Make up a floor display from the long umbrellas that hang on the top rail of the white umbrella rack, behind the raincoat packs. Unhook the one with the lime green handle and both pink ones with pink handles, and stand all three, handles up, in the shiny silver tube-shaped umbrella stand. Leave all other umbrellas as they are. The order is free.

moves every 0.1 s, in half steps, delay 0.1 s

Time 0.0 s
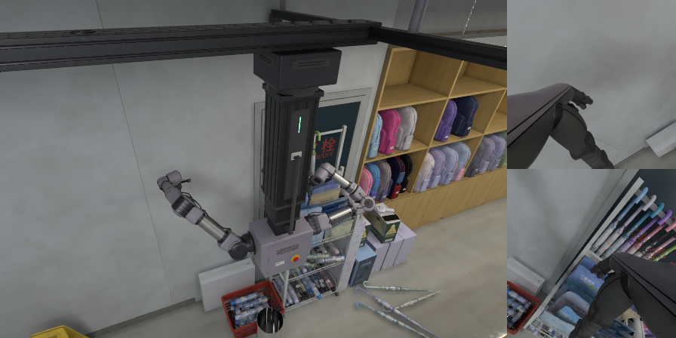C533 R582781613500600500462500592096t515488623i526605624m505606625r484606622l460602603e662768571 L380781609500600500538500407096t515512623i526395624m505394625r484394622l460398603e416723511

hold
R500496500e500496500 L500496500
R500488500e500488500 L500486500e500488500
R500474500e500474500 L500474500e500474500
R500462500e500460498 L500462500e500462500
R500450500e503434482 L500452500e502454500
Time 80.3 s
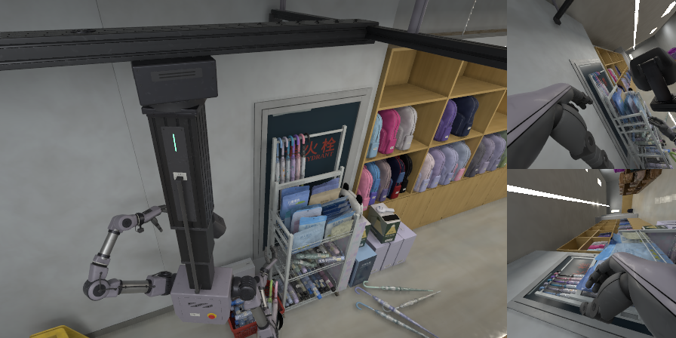C533 R525869583475434571595500532026t515526625i522566625m505567625r487567622l468568610e525918465 L385763529549581531450556433096t515512623i526395624m505394625r484394622l460398603e319794449

R488478540496492500500
R495488522
hold
hold
hold
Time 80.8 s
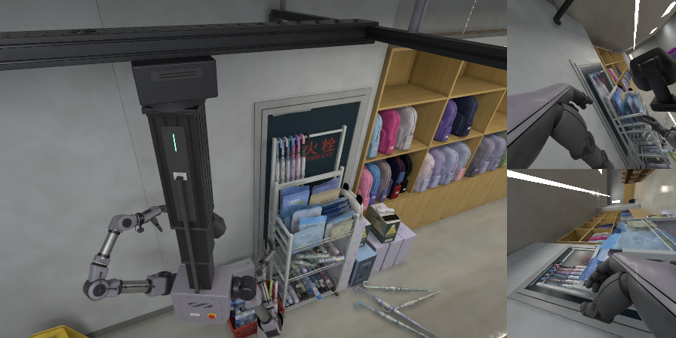C533 R522865590472435571593500537026t515526625i522566625m505567625r487567622l468568610e528918471 L385763529549581531450556433096t515512623i526395624m505394625r484394622l460398603e319794449

R500502502
hold
R500500500 L500498500
R500494500 L500494500
R500488500e506486500 L500488500e500488500
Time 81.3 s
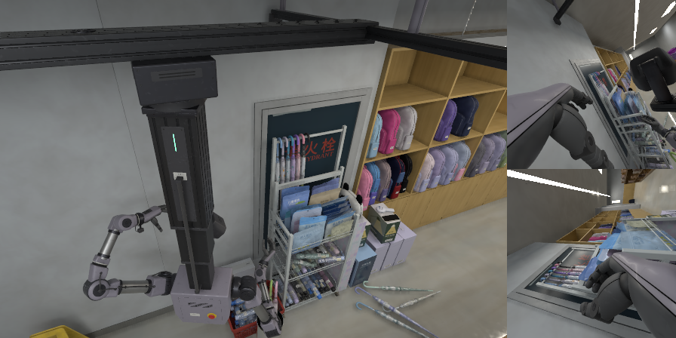C533 R522865590472435571593500537026t515526625i522566625m505567625r487567622l468568610e529918471 L385763529549581531450556433096t515512623i526395624m505394625r484394622l460398603e319794449

R502480500e502478498 L500482500e498480500
R500474500e500470498 L500474500e496474500
R500470500e500468498 L500470500e498468500
R500462500e502460500 L500462500e500462500
R500454500e504456500 L500456500e502456500
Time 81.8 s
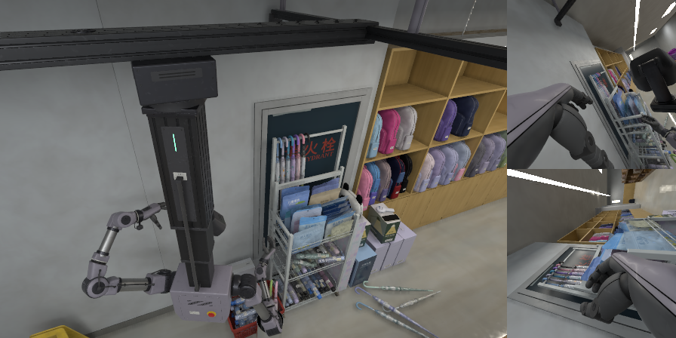C533 R522858590472436571593500537026t515526625i522566625m505567625r487567622l468568610e529910471 L385756529549581531450556433096t515512623i526395624m505394625r484394622l460398603e319787449

R500450500e508454502 L500450500e506450498
R500450500e510452502 L500448500e506450498
R500454500e506454502 L500454500e504454498
R500456500e502458500 L500458500e500458500
R500460500e500458500 L500460500e498460500
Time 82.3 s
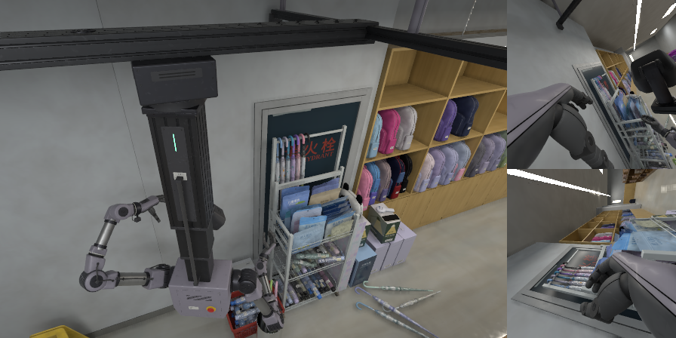C533 R523846590472436571593500537026t515526625i522566625m505567625r487567622l468568610e531899472 L385744529549581531450555433096t515512623i526395624m505394625r484394622l460398603e321774449

R500460500e500460500 L500460500e500460500
R500458500e502458500 L500458500e502458500
R500460500e500458500 L500460500e500460500
R500460500e500458500 L500458500e500458500
R498460500e498458500 L500458500e500458500
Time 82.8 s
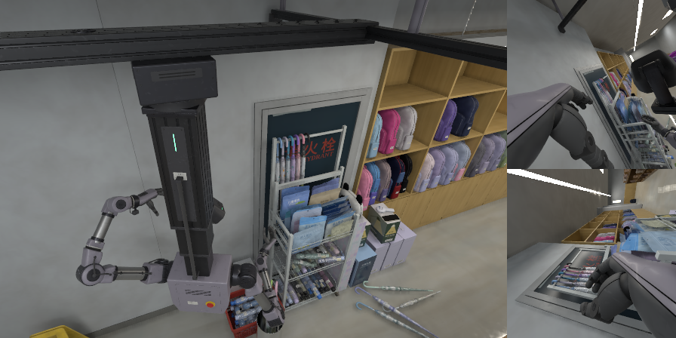C533 R523835590472436571593500537026t515526625i522566625m505567625r487567622l468568610e531888472 L385733529549581531450555433096t515512623i526395624m505394625r484394622l460398603e321764449

R498460500e498458500 L500460500e498460500
R500458500e502456500 L500458500e500458500
R500458500e502458500 L500458500e500458500
R500458500e502458500 L500460500e500458500
R500460500e500458500 L500460500e498460500
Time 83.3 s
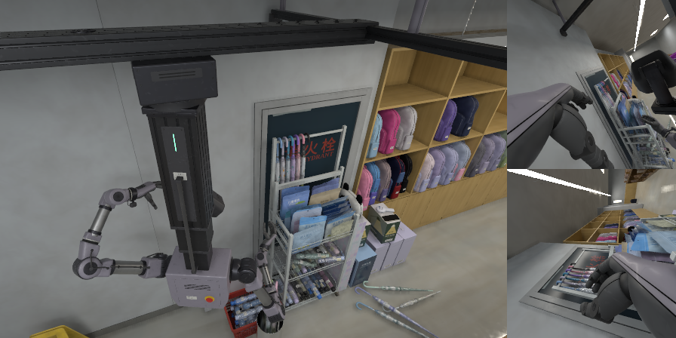C533 R522824590472436571593500537026t515526625i522566625m505567625r487567622l468568610e531877472 L385722529549581531450556433096t515512623i526395624m505394625r484394622l460398603e321753449

R500460500e500458500 L500460500e498460500
R500460500e500458500 L500458500e500458500
R500460500e500458500 L500460500e500460500
R500460500e500458500 L500460500e500458500
R500458500e500458500 L500460500e500458500
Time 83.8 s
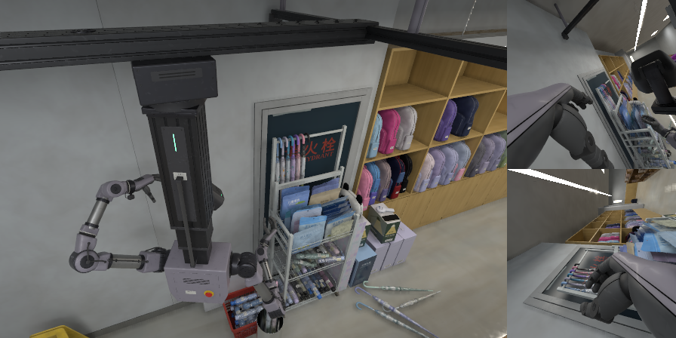C533 R522813590472436571593500537026t515526625i522566625m505567625r487567622l468568610e531866472 L385711529549581531450555433096t515512623i526395624m505394625r484394622l460398603e321742449

R500458500e500458500 L500458500e500458500
R500460500e500458500 L500460500e498458500
R500462502e498460500 L500460500e498460500
R500460500e498458500 L500460500e498460500
R500456500e502456500 L500456500e500456500
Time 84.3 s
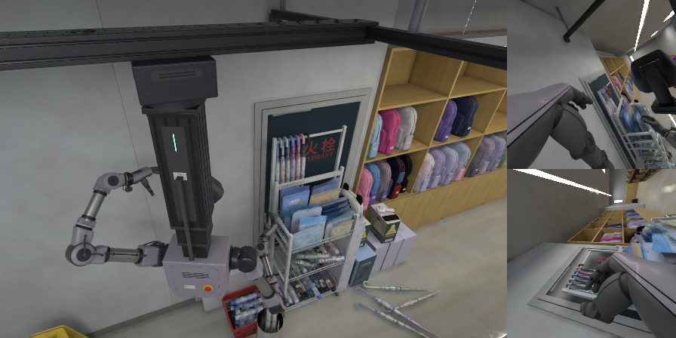C533 R523803590472436571593500537026t515526625i522566625m505567625r487567622l468568610e531856472 L385700529549581531450556433096t515512623i526395624m505394625r484394622l460398603e320731449

R500458500e500456500 L500458500e500458500
R500458500e502458500 L500460500e500458500
R498456500e502456500 L500456500e502456500
R500460500e500458500 L500460500e500458500
R500460500e500460500 L500460500e498460500
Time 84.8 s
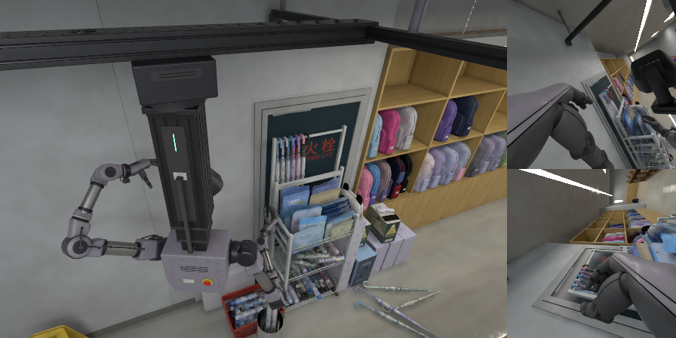C533 R522791590472436571593500537026t515526625i522566625m505567625r487567622l468568610e531844472 L385689529549581531450555433096t515512623i526395624m505394625r484394622l460398603e321720449

R500460500e500458500 L500460500e498460500
R500456500e502456500 L500456500e500456500
R500458500e500456500 L500456500e500456500
R500458500e500458500 L500458500e500458500
R500460500e500458500 L500460500e500460500
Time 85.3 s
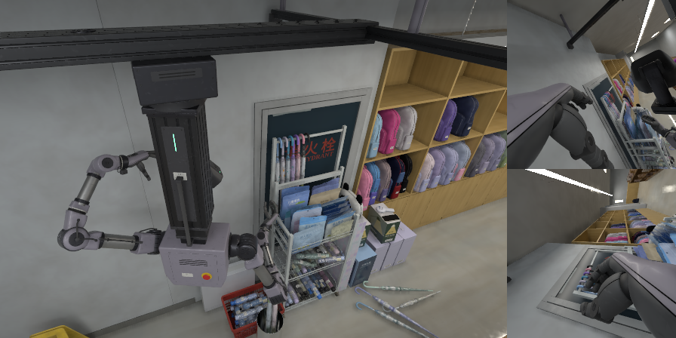C533 R523780590472436571593500537026t515526625i522566625m505567625r487567622l468568610e531833472 L385678529549581531450556433096t515512623i526395624m505394625r484394622l460398603e321709449

R500460500e500458500 L500460500e500460500
R500460500e500458500 L500460500e498460500
R500460500e498458498 L500460500e498460500
R500464500e494460498 L500464500e494462502
R500472500e488464496 L500470500e490468502
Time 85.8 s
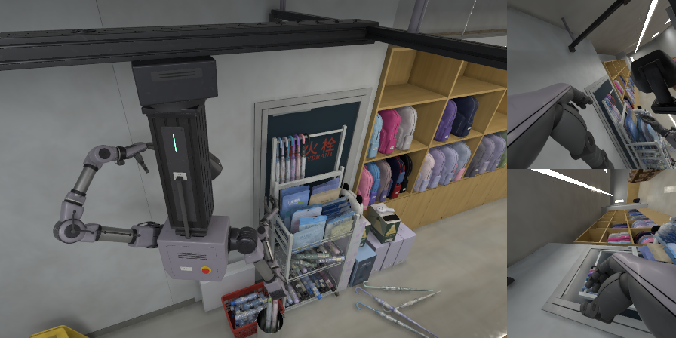C533 R523769590472436571593500537026t515526625i522566625m505567625r487567622l468568610e530823472 L385668529549581531450556433096t515512623i526395624m505394625r484394622l460398603e320698449

R498476500e490472496 L500476500e494474502
R500482500e496480498 L500484500e498482502
R500490500e502490500 L500490500e500490500
hold
hold
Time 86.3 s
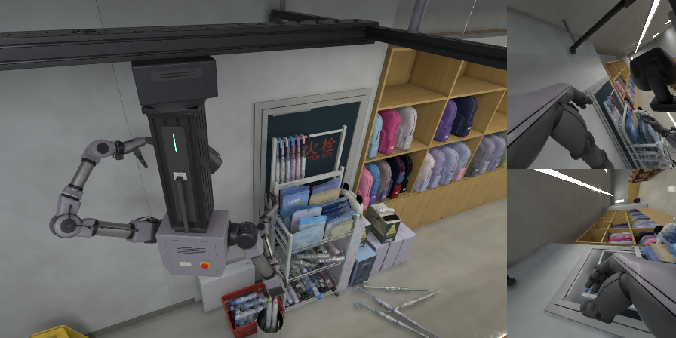C533 R523765590472436571593500537026t515526625i522566625m505567625r487567622l468568610e529818471 L385663529549581531450556433096t515512623i526395624m505394625r484394622l460398603e319695449

hold
hold
B503498500
B509494500
B516489500
B523485500
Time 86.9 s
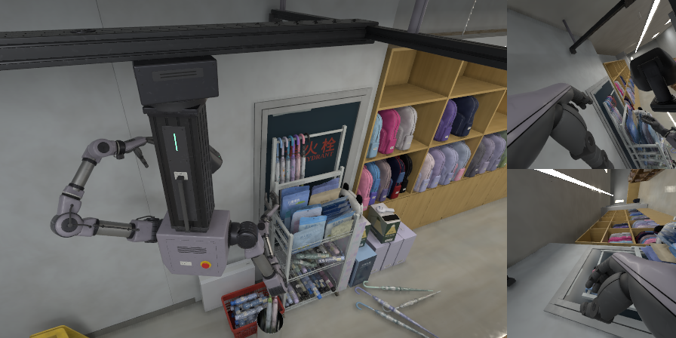C533 R524765592472436571593500537026t515526625i522566625m505567625r487567622l468568610e531818474 L387663531549581531450556433096t515512623i526395624m505394625r484394622l460398603e322694453

B530480500
B536476501
B542472501
B548468501
B551466500
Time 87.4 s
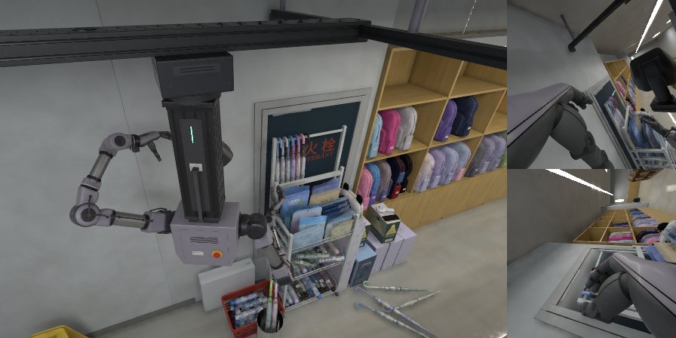C533 R537765609472435571593500537026t515526625i522566625m505567625r487567622l468568610e545818494 L400663548549581531450556433096t515512623i526395624m505394625r484394622l460398603e336694471

B555463500
B557461500
B560460501
B561460501
B560460501
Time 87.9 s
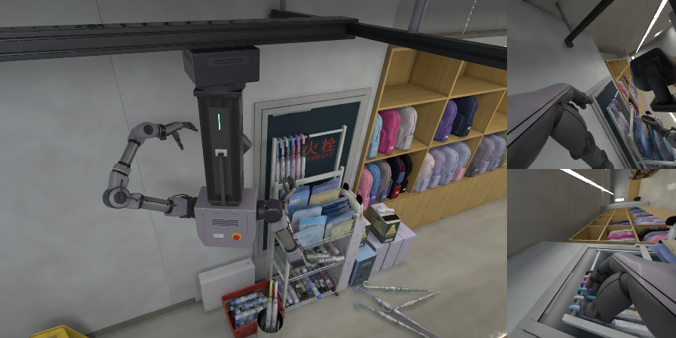C533 R558765638472435571593500537026t515526625i522566625m505567625r487567622l468568610e567818523 L421663577549581531450555433096t515512623i526395624m505394625r484394622l460398603e358694501

B558461501
B557462501
B555463500
B551465500
B546469500
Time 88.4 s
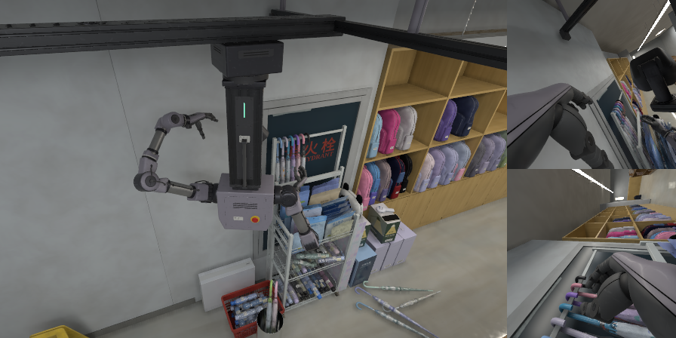C533 R580765668471435571593500538026t515526625i522566625m505567625r487567622l468568610e589818552 L443663606549581531451556433096t515512623i526395624m505394625r484394622l460398603e379694529

B542472501
B536476501
B530480500
B523485500
B517489500
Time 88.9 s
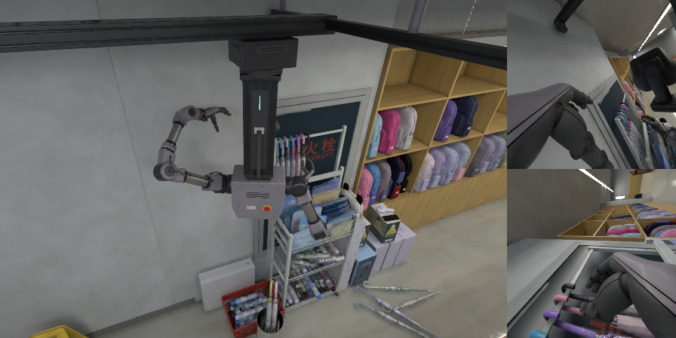C533 R594765687471435571593500538026t515526625i522566625m505567625r487567622l468568610e602818570 L457663625549581531451555433096t515512623i526395624m505394625r484394622l460398603e392694546

B509495500
hold
hold
hold
hold
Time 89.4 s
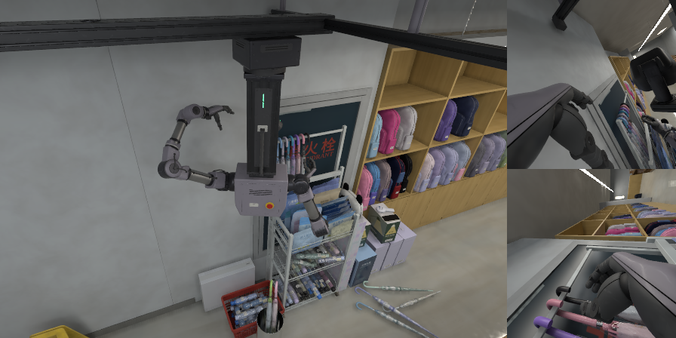C533 R596765690471436571593500538026t515526625i522566625m505567625r487567622l468568610e603818572 L459663628549581531451556433096t515512623i526395624m505394625r484394622l460398603e394694548

R498484506
R496466512
R493448520
R489440526
R489440532
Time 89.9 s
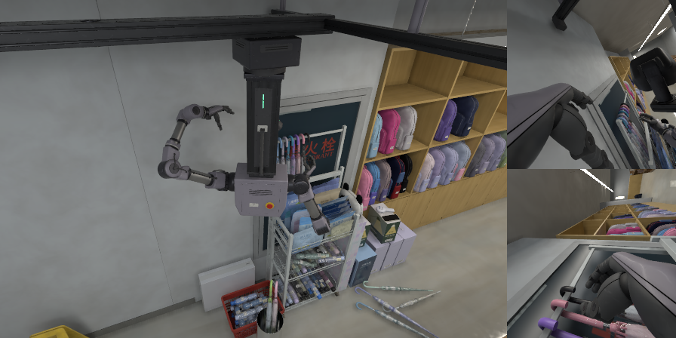C533 R595757693471435571593500538026t515526625i522566625m505567625r487567622l468568610e608817580 L459663628549581531451556433096t515512623i526395624m505394625r484394622l460398603e394694548

R487444533
R487452533
R487458531
R487464531
R487470531
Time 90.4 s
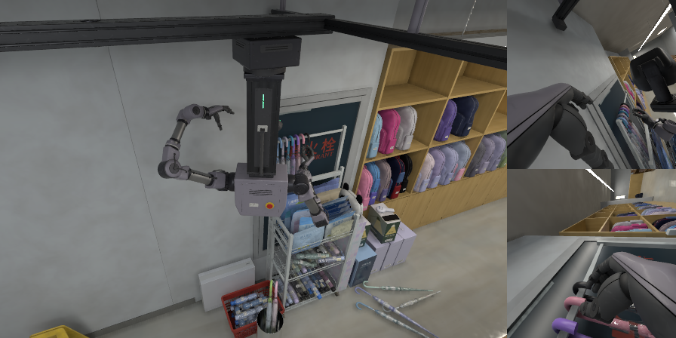C533 R591744701471435571593500538026t515526625i522566625m505567625r487567622l468568610e606817595 L459663628549581531451556433096t515512623i526395624m505394625r484394622l460398603e394694548

R489476530
R491478524
R493482518
R493488514
R496494508
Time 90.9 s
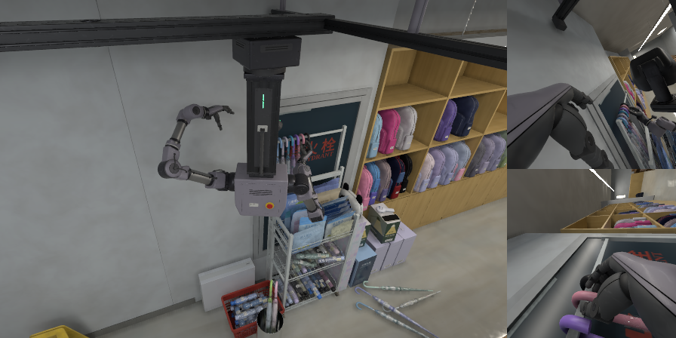C533 R589738708471435571593500538026t515526625i522566625m505567625r487567622l468568610e601817604 L459663628549581531451556433096t515512623i526395624m505394625r484394622l460398603e394694548

R498496506
hold
hold
hold
hold
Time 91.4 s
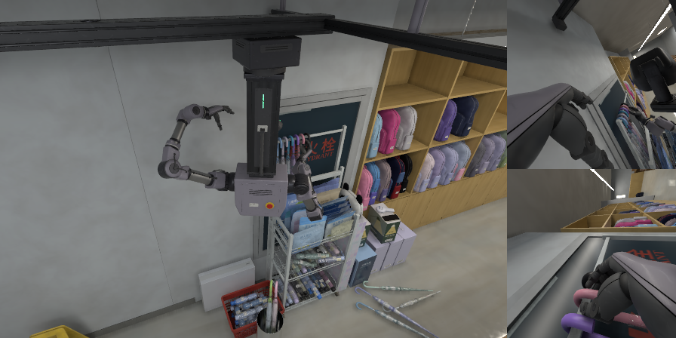C533 R588737709471435571593500538026t515526625i522566625m505567625r487567622l468568610e601817605 L459663628549581531451556433096t515512623i526395624m505394625r484394622l460398603e394694548

hold
R500500498
hold
R500500498
hold
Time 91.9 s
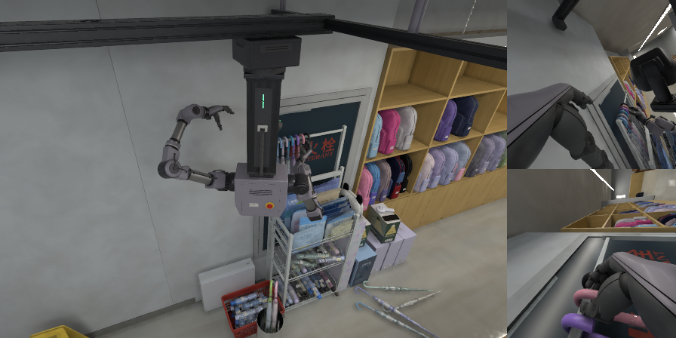C533 R588737709471435571593500538026t515526625i522566625m505567625r487567622l468568610e601817605 L459663628549581531451556433096t515512623i526395624m505394625r484394622l460398603e394694548

hold
hold
hold
R502500504t500505500i500497500m500497500r500496500l501496500
R504498506498502498500t500507500i500495500m500495500r500495500l501495500
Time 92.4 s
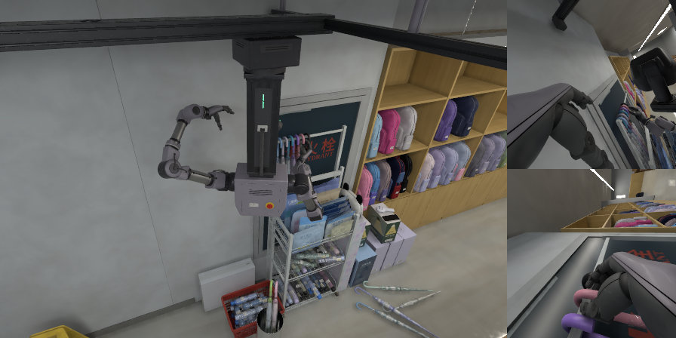C533 R588737709471435571593500538025t515526625i522566625m505567625r487567622l468568610e601817605 L459663628549581531451556433096t515512623i526395624m505394625r484394622l460398603e394694548

R504498504m500495500r500495500l501494500
R502500502500500500500t500506500i500495500m500495500r500495500l501494500
R500500500t500505500i500495500m500495500r500495500l501494500
R500500500t500500499i500499500m500495500r500495500l501494500
Rt501508497i500496498m500499499r500495500
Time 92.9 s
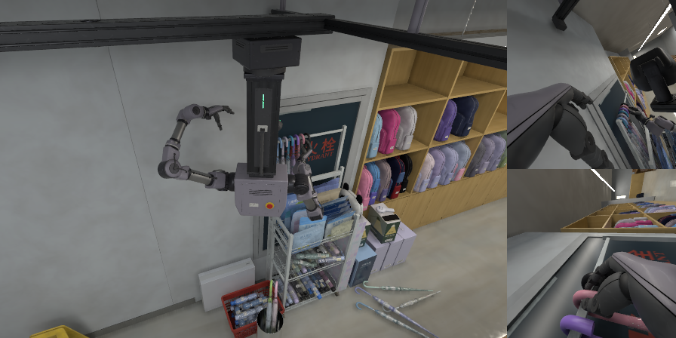C533 R589737709471436571593500537013t515533625i522561626m505560626r488558622l470559610e602816605 L459663628549581531451556433096t515512623i526395624m505394625r484394622l460398603e394694548

Rt503522492i499490496m500496498
Rt504534485i499484494m500493496
Rt505535483i498481492m500491495
Rt505533484i498480492m500490495
hold
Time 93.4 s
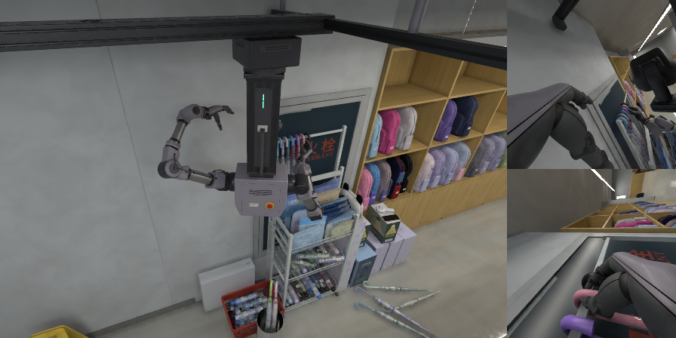C533 R589737709471436571593500537009t515537624i522562625m505560625r489554622l470556610e602816605 L459663628549581531451556433096t515512623i526395624m505394625r484394622l460398603e394694548

Rt505531485
hold
R500496498
R500488496
R502474496
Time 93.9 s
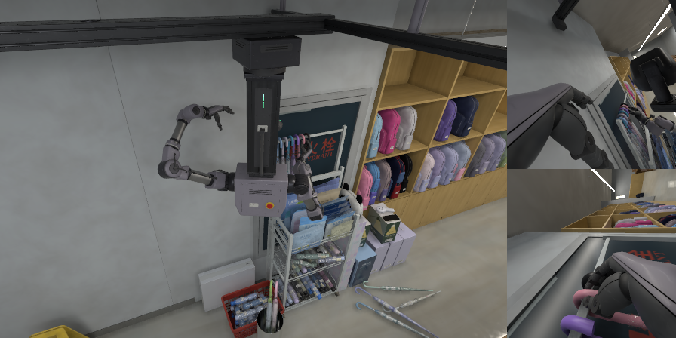C533 R589737709471436571593500537009t514537624i522561625m505560625r489554622l470556610e602816606 L459663628549581531451556433096t515512623i526395624m505394625r484394622l460398603e394694548

R502458496
R500440498502500502500
R498426500506500506500
R496422508514500509500
R493432516524500511500
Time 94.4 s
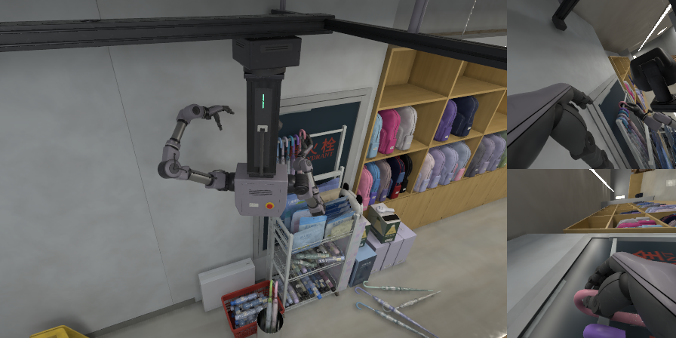C533 R589723709473433569593502538009t514537624i522561625m505560625r489554622l470556610e604811616 L459663628549581531451556433096t515512623i526395624m505394625r484394622l460398603e394694548

R491436524531500515500
R489434528535502517500
R489428526529502513500
R491426518518500509500t507530485i498478491
R496422508510502504500
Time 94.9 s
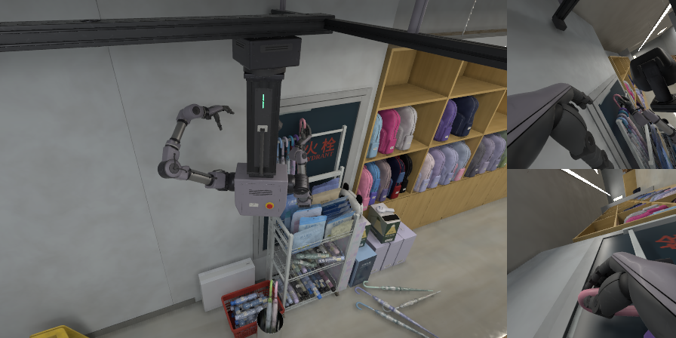C533 R587704714482415550593503538008t513538623i522562626m505559625r489554622l470556610e583808635 L459663628549581531451555433096t515512623i526395624m505394625r484394622l460398603e394694548

R496420498506506502500
R498414490504510502500
R499408484504512502500
R497402484504514502500
R494402488502514500500
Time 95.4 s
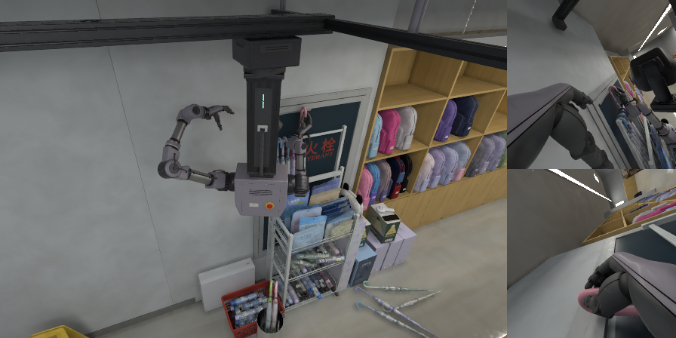C533 R587682712488413547595503531008t514538623i522562626m505559625r489554622l470556610e578794649 L459663628549581531451556433096t515512623i526395624m505394625r484394622l460398603e394694548

R494394490502516500500
R494394494502516500500t507529486m500490495
R492388496502514500500
R492386496500514500500
R494386496500512500500
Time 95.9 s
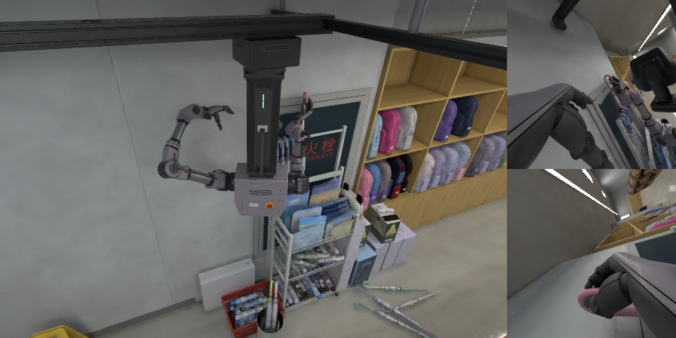C533 R585654710494412547598503518008t514538623i522562626m505559625r489554622l470556610e571772663 L459663628549581531451556433096t515512623i526395624m505394625r484394622l460398603e394694548

R494388498500508500500
R496390496500504500500
R496386492502502500500
R498386490
R500388490502500498500
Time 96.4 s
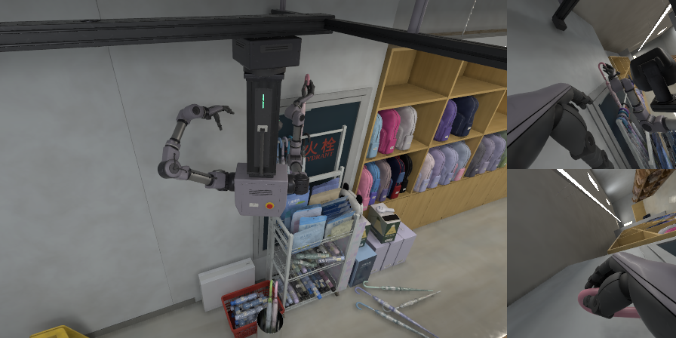C533 R584625709497412546599503512008t514538623i522562626m505559624r489554622l470556610e569744669 L459663628549581531451556433096t515512623i526395624m505394625r484394622l460398603e394694548

R501390486504500498500
R499392484
R495390478502500498500
R495388476502500496500
R497394472502500496500t508529487i498477490m500490496
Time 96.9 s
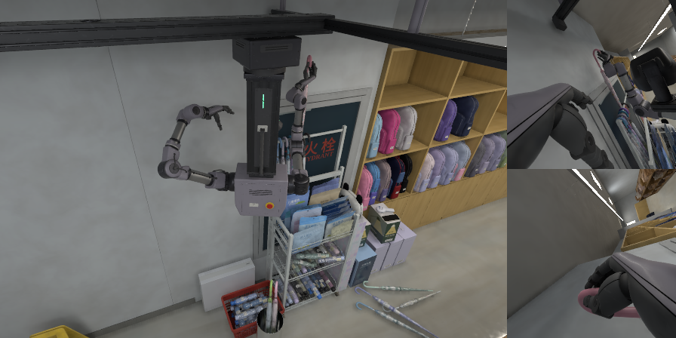C533 R583595704496410544599501512008t514538623i522562626m505559624r489554622l470556610e569716665 L459663628549581531451556433096t515512623i526395624m505394625r484394622l460398603e394694548

R497398468502500498500
R495400464502500498500
R494406462502498496500
R496410458
R496418456500500496500
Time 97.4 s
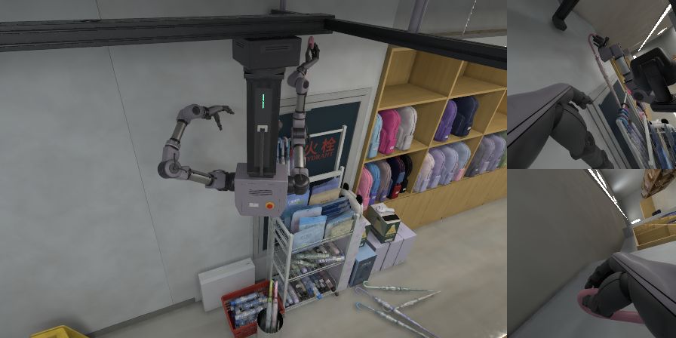C533 R581569695493410542599498513008t516537624i522562626m505558625r489554622l470556610e568690652 L459663628549581531451556433096t515512623i526395624m505394625r484394622l460398603e394694548

R496424452500500496500
R496432452500500496500
R500442456t505530486m500492496
R500448454500500498500
R502458452
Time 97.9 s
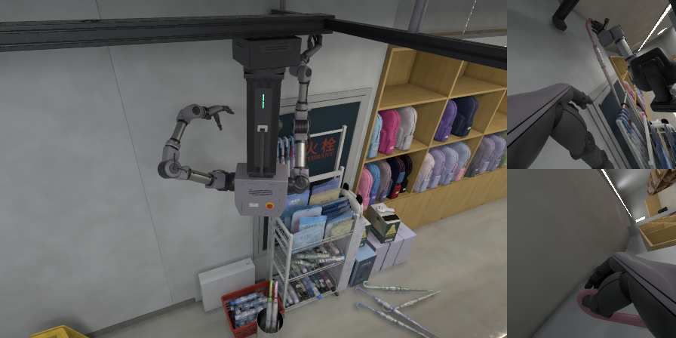C533 R580551683491410542599495512008t516537624i522562626m505558625r489554622l470556610e568673635 L459663628549581531451556433096t515512623i526395624m505394625r484394622l460398603e394694548

R504466448498500500500
R508472442496500504500
R512478438494500506500
R510484440492500506500
R510488444492500506500
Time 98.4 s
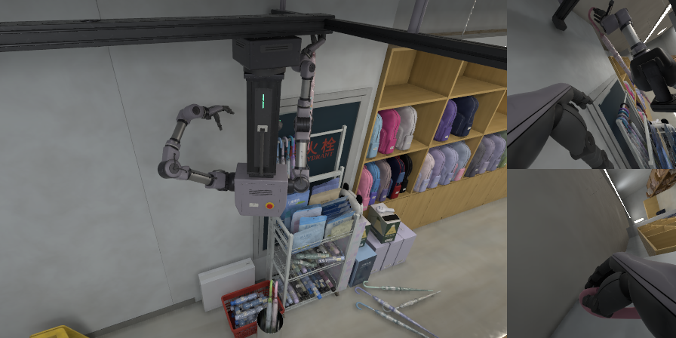C533 R582544668493411545599498512007t516537624i522562626m505557624r489554622l470556610e569667626 L459663628549581531451556433096t515512623i526395624m505394625r484394622l460398603e394694548

R510492458492500506500
R509494468494500506500t504529486i498476489
R505498482496500504500
hold
hold
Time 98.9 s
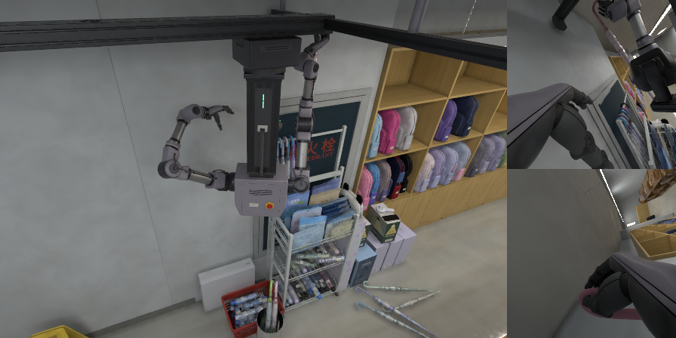C533 R584543660496414550599503512007t515538624i522562626m505558624r489554622l470556610e569665622 L459663628549581531451556433096t515512623i526395624m505394625r484394622l460398603e394694548

R500498500
hold
hold
R500500500 B498502500
B493505500
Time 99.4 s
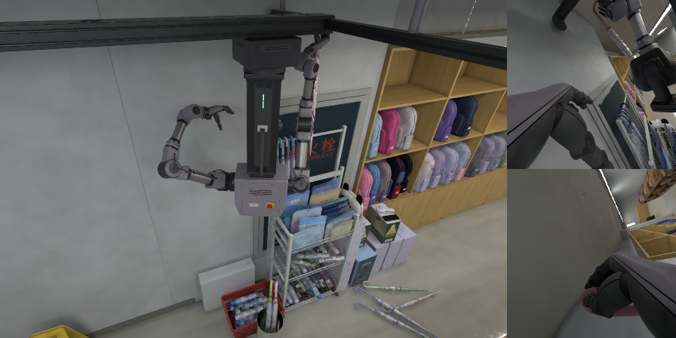C533 R584543660496414550599503512007t515538624i522562626m505558624r489554622l470556610e569664622 L459663628549581531451556433096t515512623i526395624m505394625r484394622l460398603e393694548

B487510500
B480516500
B474521500
B467525499
B462529499
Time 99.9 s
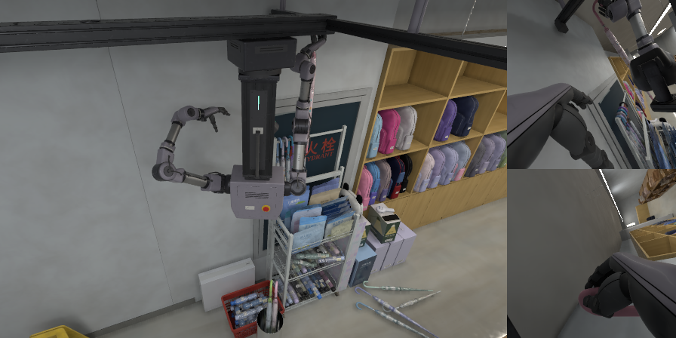C533 R576543650496413550599503512007t515538624i522562626m505558625r489554622l470556610e560665611 L451663619549581531451556433096t515512623i526395624m505394625r484394622l460398603e384694537

B457534500
B453538500
B449540499
B447542499
B444544500
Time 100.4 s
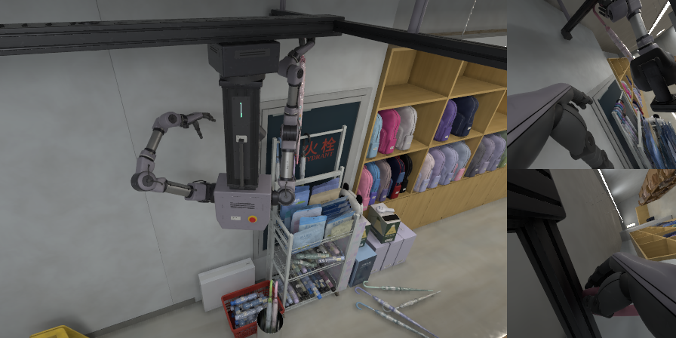C533 R556543627497413550599503512007t515538624i522562626m505558624r489554622l470556610e539665587 L431663596549581531451556433096t515512623i526395624m505394625r484394622l460398603e363694514

B442545500
B442545499
B444545499
B445544499
B445543500
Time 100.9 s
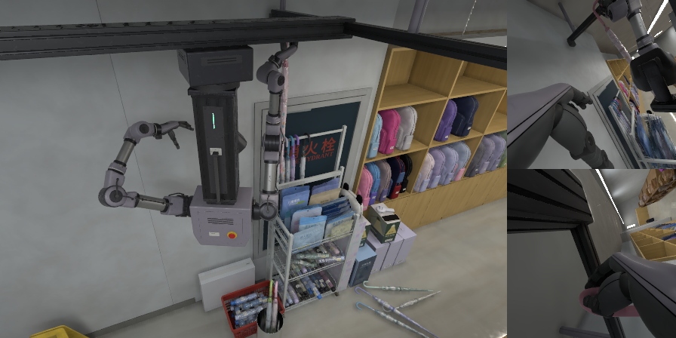C533 R531543598497413550599503512007t515538624i522562626m505558624r489554622l470556610e514665558 L406663568549581531450556433096t515512623i526395624m505394625r484394622l460398603e338694485

B447541500
B452538500
B456535499
B460532499
B465527499
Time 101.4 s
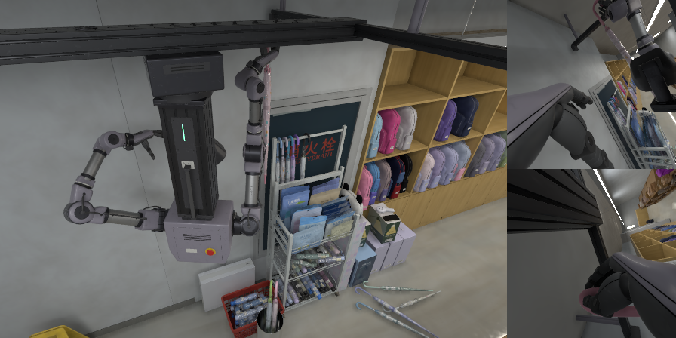C533 R510543573497414550599503512007t515538624i522562626m505558624r489554622l470556610e493665534 L384663543549581531450556433096t515512623i526395624m505394625r484394622l460398603e317694462

B472522500
B478517500
Rt506528487i498475489m500493497 B485513500
B491507500
hold
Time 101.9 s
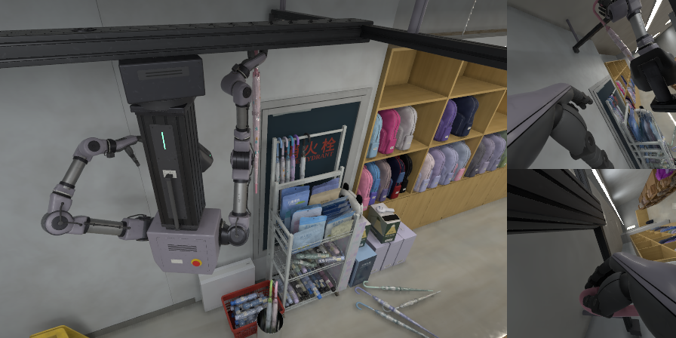C533 R499543561497414550599503511007t515538624i522562626m505558624r489554622l470556610e484664524 L374663531549581531450556433096t515512623i526395624m505394625r484394622l460398603e308694451

hold
hold
hold
hold
R506512508500502500500
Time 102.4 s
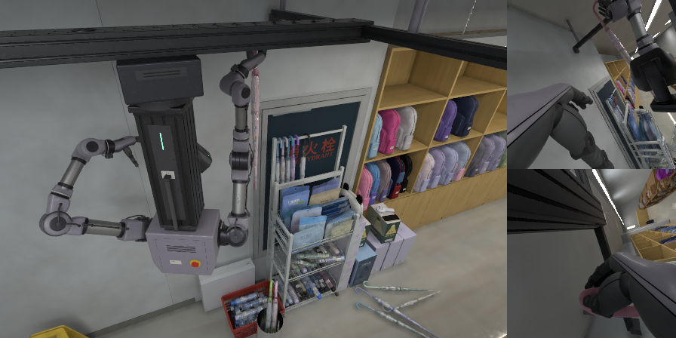C533 R499543561497413550599503512007t515538624i522562626m505558625r489554622l470556610e484665524 L374663531549581531450556433096t515512623i526395624m505394625r484394622l460398603e308694451

R511526516
R519544527500504500500
R525558531500506500500
R530576543498508500500
R534586545500510500500
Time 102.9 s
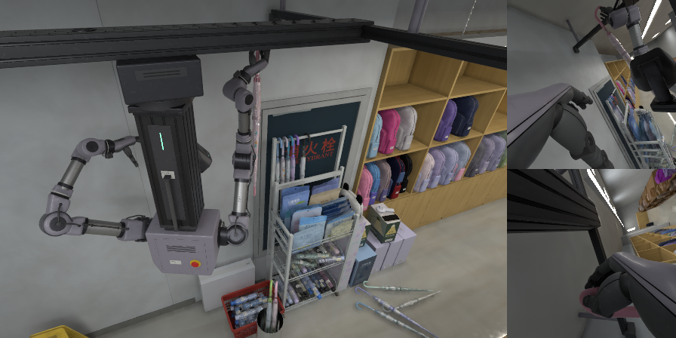C533 R504554567499414551600503508007t515537624i522562626m505558624r489554622l470556610e488678543 L374663531549581531450555433096t515512623i526395624m505394625r484394622l460398603e308694451

R536592547500510500500
R532594547500508500500
R532596547498508502500
R530596543498508502500
R528598541498508500500
